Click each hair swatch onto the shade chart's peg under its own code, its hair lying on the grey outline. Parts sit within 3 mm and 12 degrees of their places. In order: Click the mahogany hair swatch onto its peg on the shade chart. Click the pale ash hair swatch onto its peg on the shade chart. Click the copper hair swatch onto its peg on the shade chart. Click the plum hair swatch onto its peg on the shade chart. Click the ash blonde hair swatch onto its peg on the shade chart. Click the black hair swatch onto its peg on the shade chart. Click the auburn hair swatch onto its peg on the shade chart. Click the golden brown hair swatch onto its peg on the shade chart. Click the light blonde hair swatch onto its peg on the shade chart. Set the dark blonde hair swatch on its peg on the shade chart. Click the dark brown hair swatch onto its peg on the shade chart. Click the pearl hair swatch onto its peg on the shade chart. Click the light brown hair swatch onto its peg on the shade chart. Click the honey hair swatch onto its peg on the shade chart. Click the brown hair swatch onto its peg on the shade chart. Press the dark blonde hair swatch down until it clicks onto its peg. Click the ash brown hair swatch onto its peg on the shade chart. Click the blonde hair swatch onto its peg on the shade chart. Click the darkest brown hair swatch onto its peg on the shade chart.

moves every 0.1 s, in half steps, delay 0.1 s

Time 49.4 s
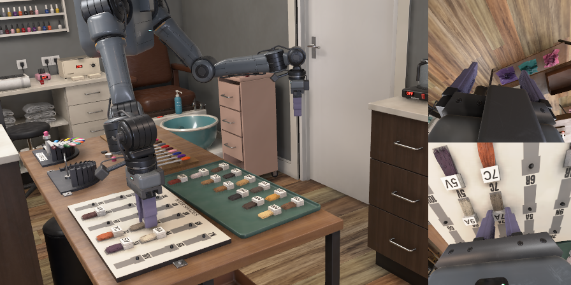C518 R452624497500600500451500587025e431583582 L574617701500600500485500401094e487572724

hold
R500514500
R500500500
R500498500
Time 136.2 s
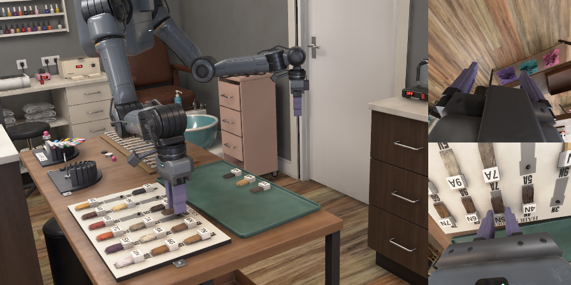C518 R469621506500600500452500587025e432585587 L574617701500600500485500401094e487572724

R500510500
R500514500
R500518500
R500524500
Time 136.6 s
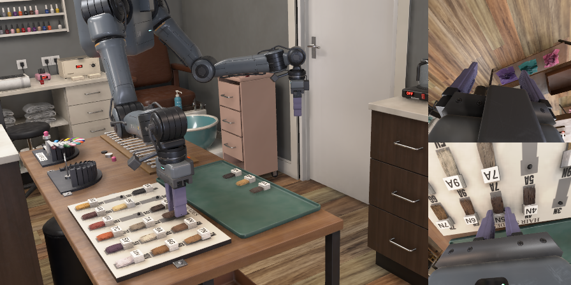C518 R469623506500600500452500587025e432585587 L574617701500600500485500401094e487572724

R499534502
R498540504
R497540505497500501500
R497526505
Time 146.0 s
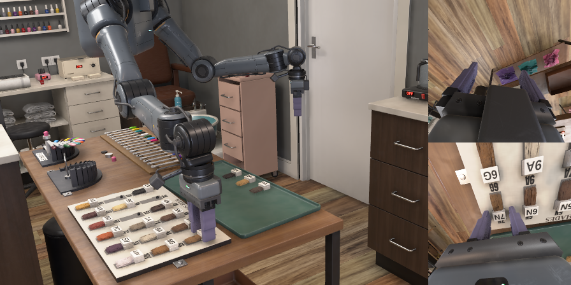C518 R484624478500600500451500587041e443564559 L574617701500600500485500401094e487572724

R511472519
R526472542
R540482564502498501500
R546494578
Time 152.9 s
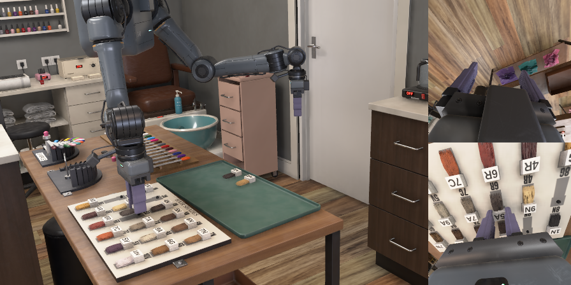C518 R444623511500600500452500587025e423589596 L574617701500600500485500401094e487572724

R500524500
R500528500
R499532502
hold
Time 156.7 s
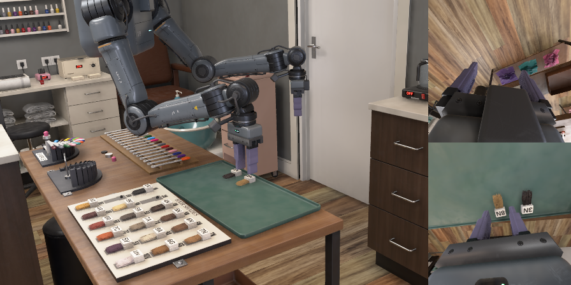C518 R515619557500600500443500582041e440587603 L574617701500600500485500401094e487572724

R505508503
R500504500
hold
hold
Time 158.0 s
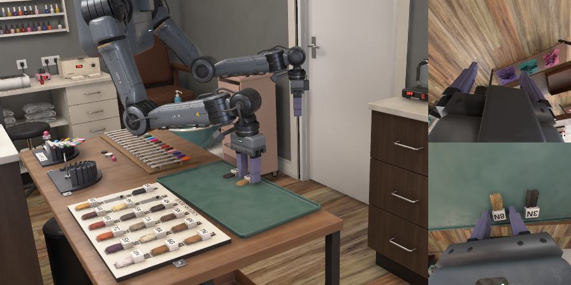C518 R515627558500600500441500581041e439588604 L574617701500600500485500401094e487572724

R500500500500500500460
hold
hold
hold
hold
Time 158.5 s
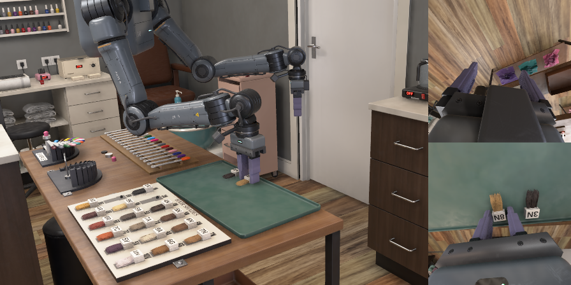C518 R515627558500600500441500581026e439588604 L574617701500600500485500401094e487572724

hold
R500496500
R500484500
R495470497
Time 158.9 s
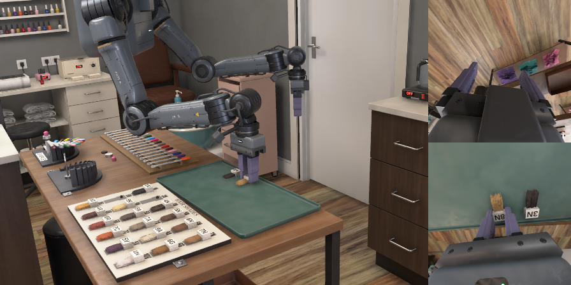C518 R515625558500600500441500581025e439588604 L574617701500600500485500401094e487572724

R472462493500502500500
R446462487e470508501
R421476484502504501500
R408490480
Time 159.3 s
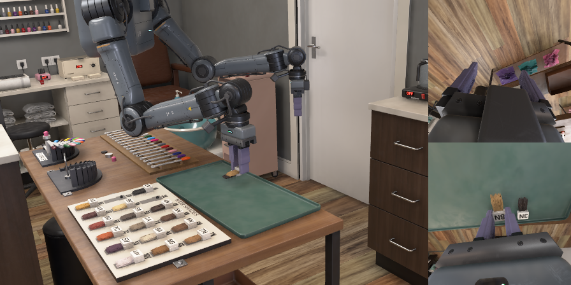C518 R504618555500600500443500582025e433589605 L574617701500600500485500401094e487572724

R401500479499504502500
R401500479499504502500
R401500479500504500500
R401500479500504500500
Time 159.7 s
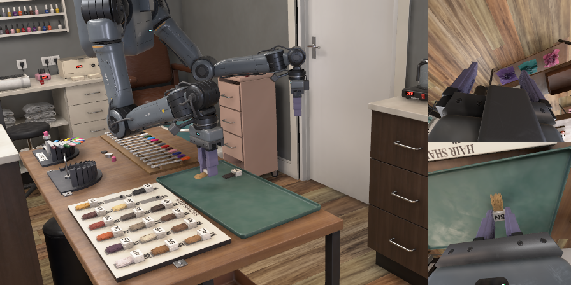C518 R482617551501600500445500584025e422591612 L574617701500600500485500401094e487572724

R400502478499504502500
R401502479499504502500
R402500477499504502500
R402500477499504502500
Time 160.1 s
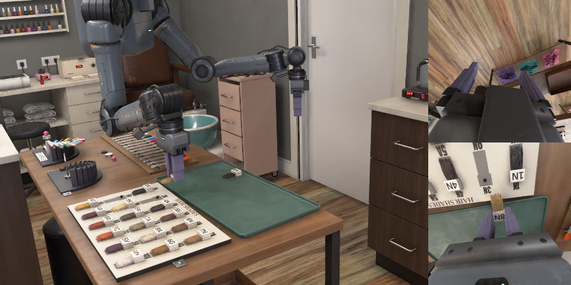C518 R460618546500600500448500585025e415591619 L574617701500600500485500401094e487572724

R401500479500504500500
R401500479500504500500
R409502480499504502500
R418504480
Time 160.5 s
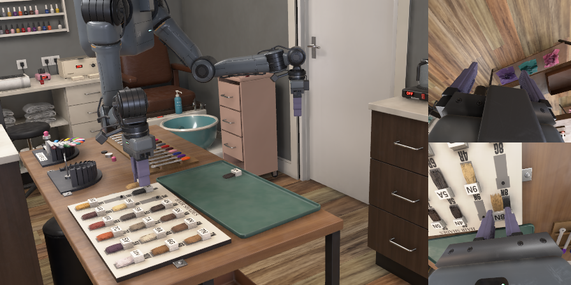C518 R438618541500600500450500587025e413591624 L574617701500600500485500401094e487572724

R438510485500502500500
R462516491500502500500
R484514497
R496510500
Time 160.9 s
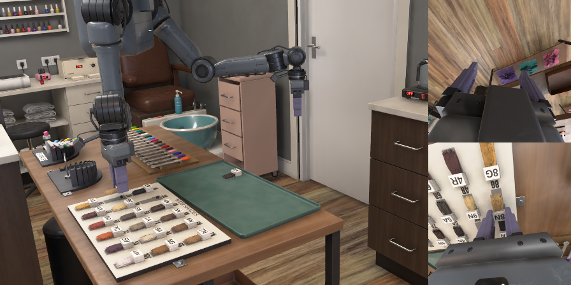C518 R429620539500600500451500587025e414591625 L574617701500600500485500401094e487572724

hold
hold
hold
R501506498
R501512498
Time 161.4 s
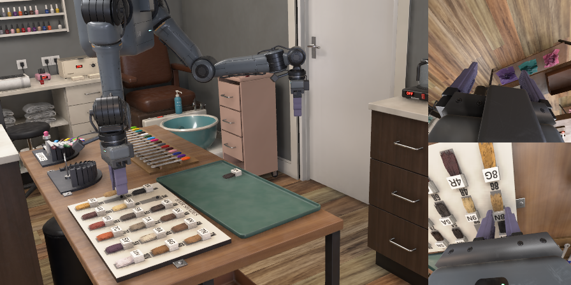C518 R429621539500600500451500587025e413591625 L574617701500600500485500401094e487572724

R501514498
R502516501
R502524501
R500530500500502500500
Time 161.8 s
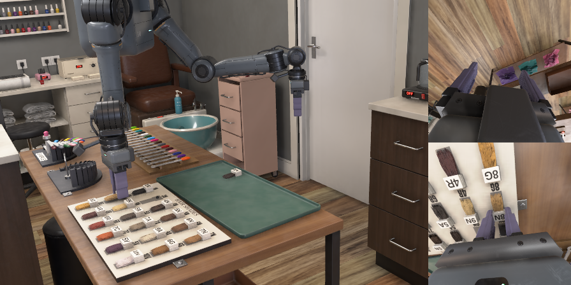C518 R429624539500600500451500587025e413591626 L574617701500600500485500401094e487572724

R500530500
R500530500500500500500
R500514500
R500500500
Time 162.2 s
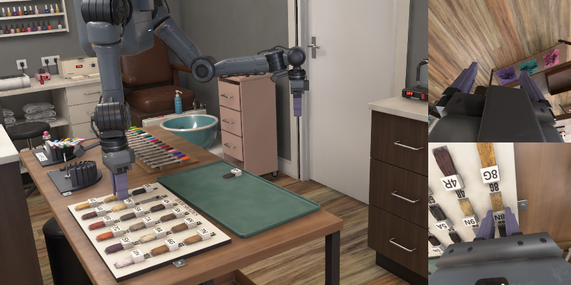C518 R429625539500600500452500587025e413591626 L574618701500600500485500401094e487572724

R500496500
hold
hold
hold
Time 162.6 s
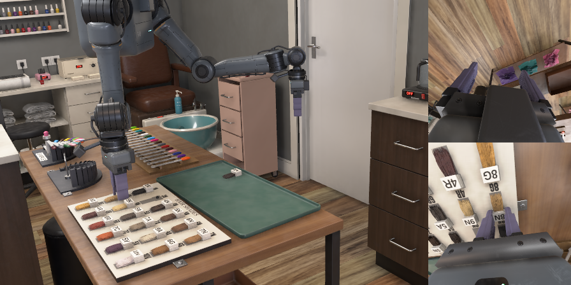C518 R429625539500600500452500587025e413591626 L574617701500600500485500401094e487572724

R501496498500500500516
hold
hold
hold
hold
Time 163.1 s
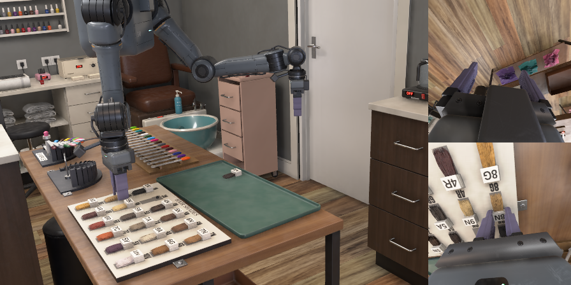C518 R429624539500600500452500587032e413591626 L574617701500600500485500401094e487572724

hold
R499498502
R501486503
R509474504
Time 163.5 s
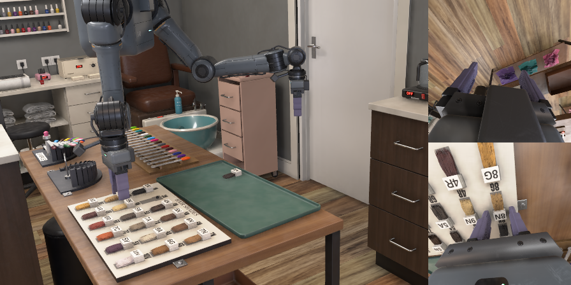C518 R429623539500600500452500587041e413591625 L574617701500600500485500401094e487572724

R533472514
R559476524500502500500
R575486532
R583496536
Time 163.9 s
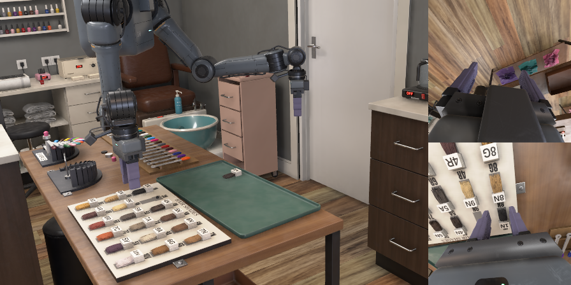C518 R440617544500600500452500588041e412591625 L574617701500600500485500401094e487572724

R584500537
R585500535e497502488
R585500535e500502482
R587500536501502498500
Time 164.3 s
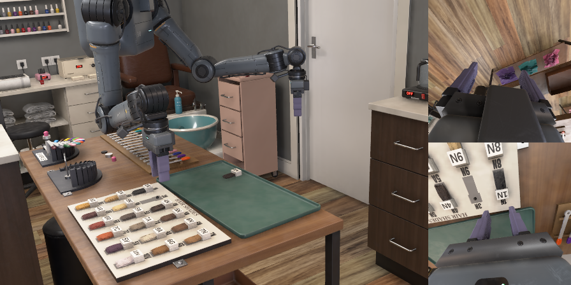C518 R459618552499600500452500588041e411591623 L574617701500600500485500401094e487572724

R587500536
R587500536
R585500535
R584500537500502500500
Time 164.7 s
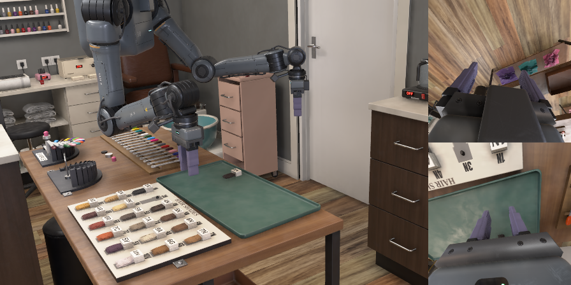C518 R479618560500600500453500588041e416592618 L574617701500600500485500401094e487572724

R584500537
R585500535
R584500534
R578502531501502498500
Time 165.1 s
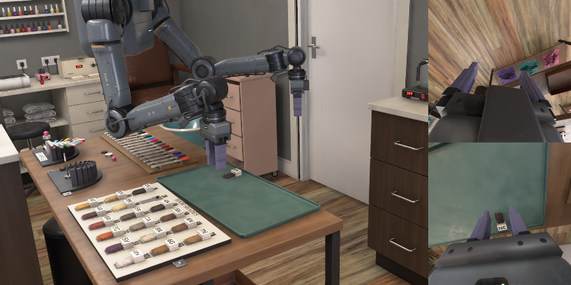C518 R498618568499600499454500589041e424591612 L574617701500600500485500401094e487572724

R557508525
R536514517
R516514508
R504508500
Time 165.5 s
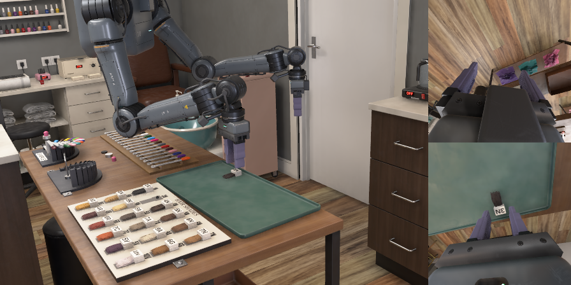C518 R507620572500600500455500589041e429590610 L574617701500600500485500401094e487572724

R500504500
hold
hold
hold
R498508499500490500500
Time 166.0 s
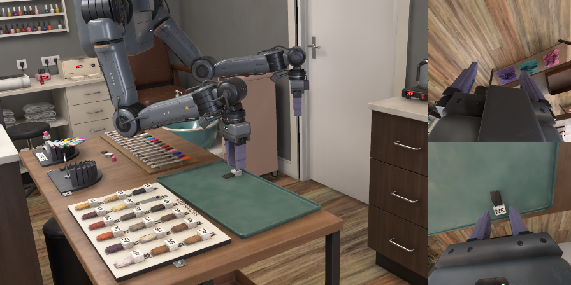C518 R507621572500600500455500589041e429590610 L574617701500600500485500401094e487572724

R497516501500484500500
R498522504500488500500
R499524502
R500520500
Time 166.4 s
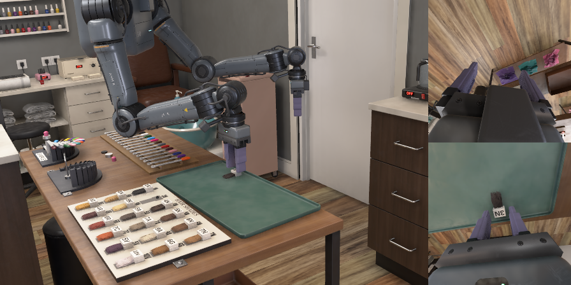C518 R507624572500600500448500585041e428591612 L574617701500600500485500401094e487572724

R501512498
hold
hold
R500500500500500500460
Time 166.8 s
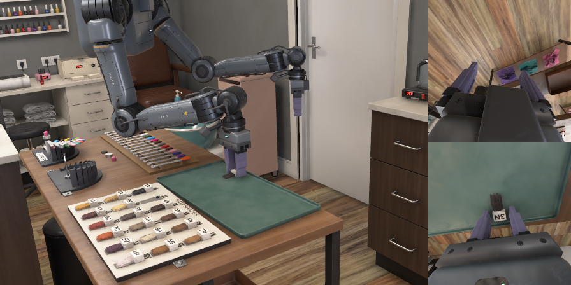C518 R507627572500600500448500585041e428591612 L574617701500600500485500401094e487572724

hold
hold
hold
hold
hold
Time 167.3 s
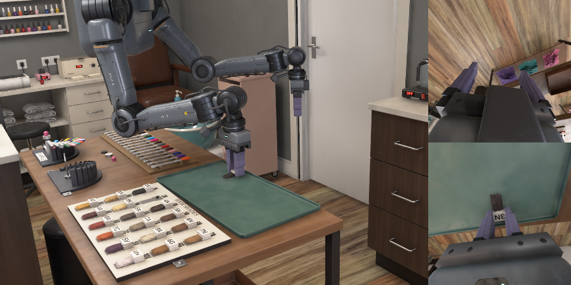C518 R507627572500600500448500585025e428591612 L574617701500600500485500401094e487572724

R500496500
R500484500
R495470497
R477462484500502500500
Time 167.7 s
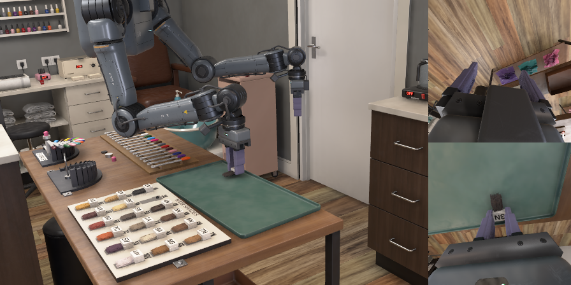C518 R506623572500600500448500585025e428591612 L574617701500600500485500401094e487572724

R455462469
R436476453
R422492444500502500500
R417498442
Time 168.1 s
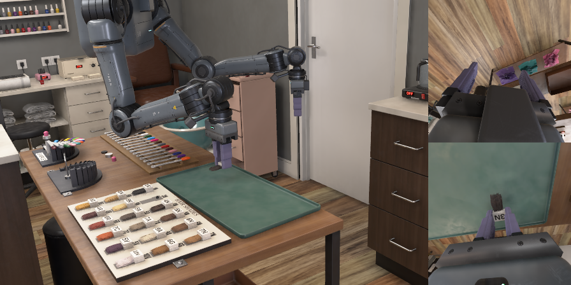C518 R493618562500600500449500586025e424591614 L574617701500600500485500401094e487572724

R417500442499502502500
R417500442499502502500
R420500441500502500500
R418500440
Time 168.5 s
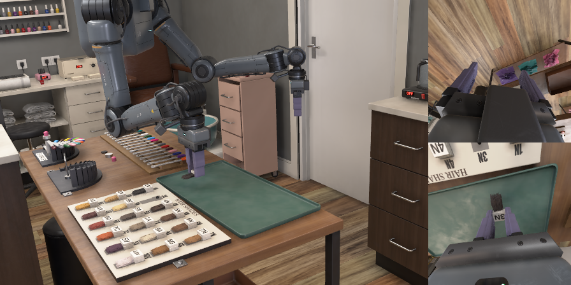C518 R474618549500600501450500587025e420592616 L574617701500600500485500401094e487572724

R419500443499502502500
R424502445
R432504452499502502500
R449510464
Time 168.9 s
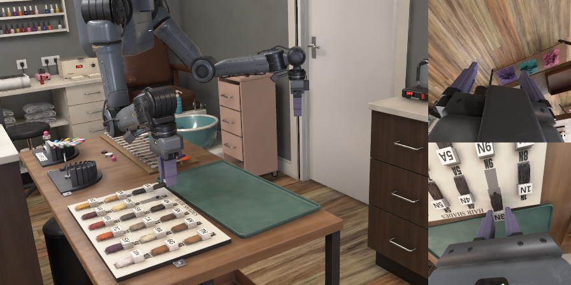C518 R457618537500600501451500587025e419592614 L574617701500600500485500401094e487572724

R468516478
R486514489
R495510496
hold
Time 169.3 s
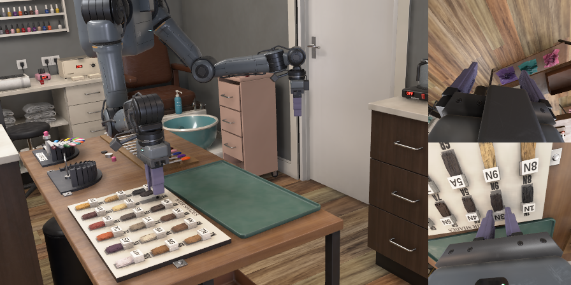C518 R453621534500600500451500587025e419592614 L574617701500600500485500401094e487572724

hold
hold
R502506501
R501512503
R501514503
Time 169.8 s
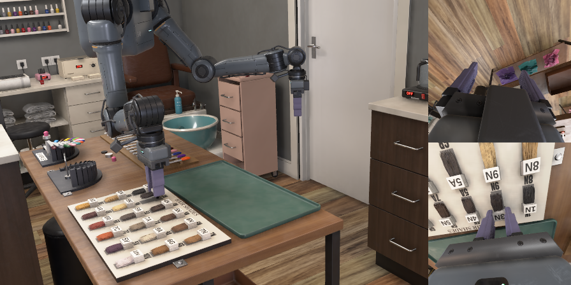C518 R453622534500600500451500587025e419592614 L574617701500600500485500401094e487572724

R500516500
R500524500
R500528500
R499530502
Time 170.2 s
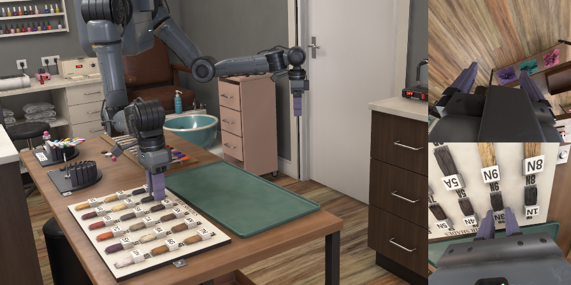C518 R453624534499600500451499587025e418591615 L574617701500600500485500401094e487572724

R499530502
R500514500
R500500500
R500496500
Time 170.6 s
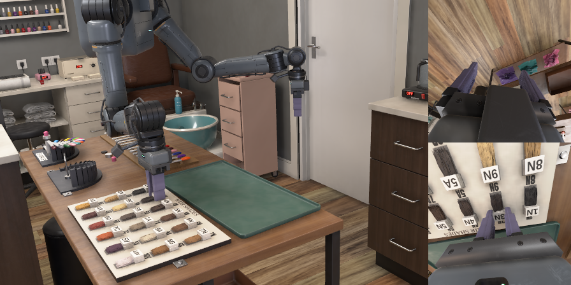C518 R453625534499600500451500587025e418592615 L574618701500600500485500401094e487572724

hold
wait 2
R500496500501502498516
hold
hold
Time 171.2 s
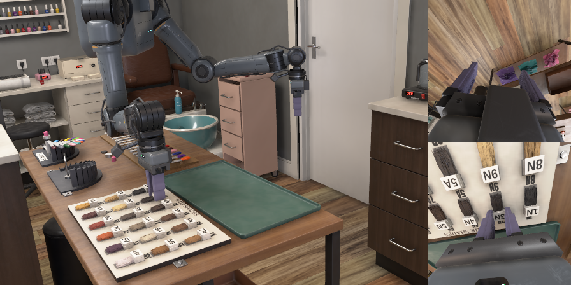C518 R453625534500600500451500587025e418592615 L574617701500600500485500401094e487572724

hold
hold
R500500500500500500500
R502498501
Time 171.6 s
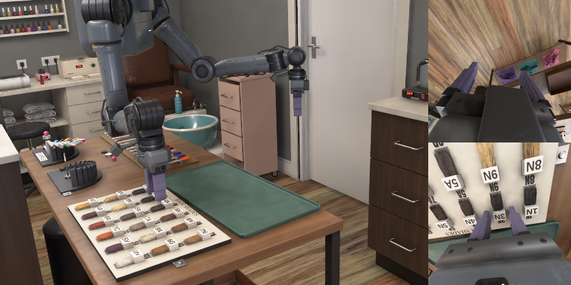C518 R453624534500600500452500588041e419592615 L574617701500600500485500401094e487572724

R500488500
R500476500
R500472500
R500474500
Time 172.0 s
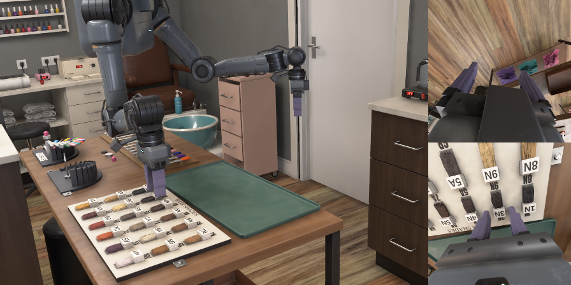C518 R453620534500600500452500588041e419592614 L574617701500600500485500401094e487572724

R500484500
R500494500
hold
hold
R501496498e495496497 L500496500
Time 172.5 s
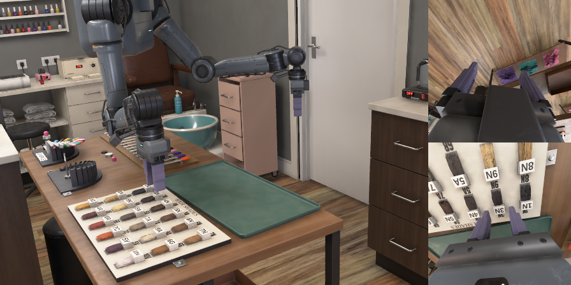C518 R453617534500600500452500588041e420592613 L574617701500600500485500401094e487572724

R500486500e495484497 L500484500e500484500
R500470500e497468501 L500468500e500468500
R500456500e500458500 L502456501e500458500
R501446498e502456496 L500448500e502456501
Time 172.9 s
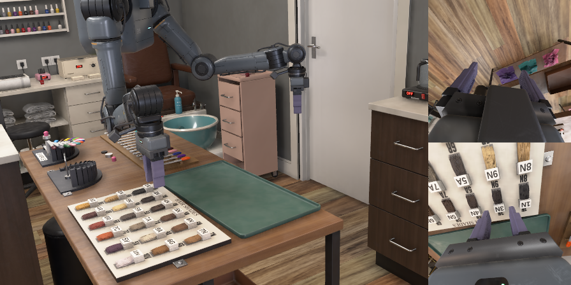C518 R453612534500600500452500588041e419585613 L574612701500600500485500401094e487566724

R500450500e501458498 L498452499e500458500
R500456500e500460500 L500456500e500458500
R499462502e499460502 L500460500e500460500
R500462500e500460500 L500460500e500460500
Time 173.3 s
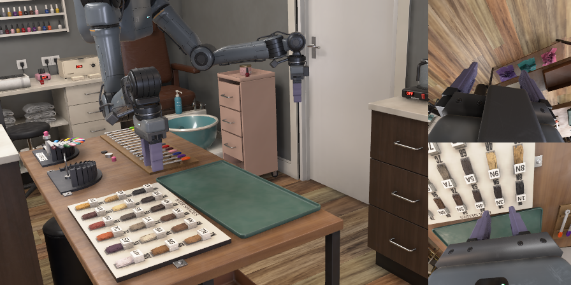C518 R453602534500600500452500588041e419576612 L574601701500600500485500401094e487557724

R500464500e499460502 L500464500e500460500
R500474500e498460504 L500476500e498462499
hold
hold
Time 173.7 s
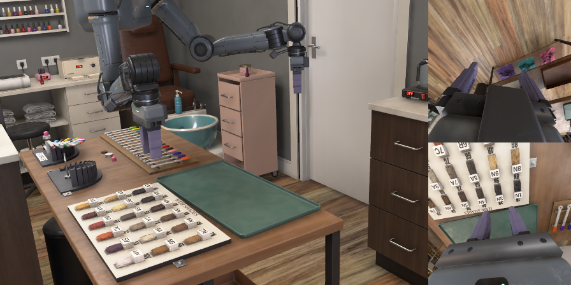C518 R453595534500600500452500588041e419569613 L574595701500600500485500401094e487549724

hold
hold
hold
hold
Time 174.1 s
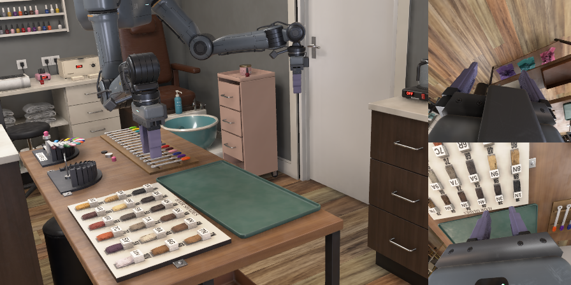C518 R453595534500600500452500588041e419569613 L574595701500600500485500401094e487550724

hold
hold
hold
hold
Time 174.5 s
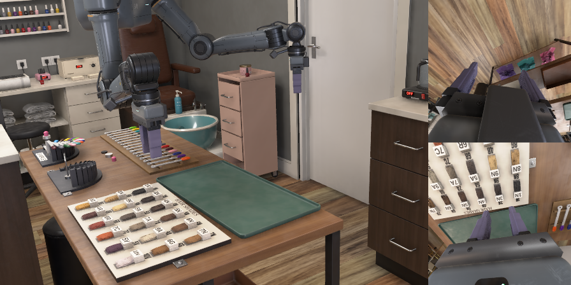C518 R453595534500600500452500588041e419569613 L574595701500600500485500401094e487550724

hold
hold
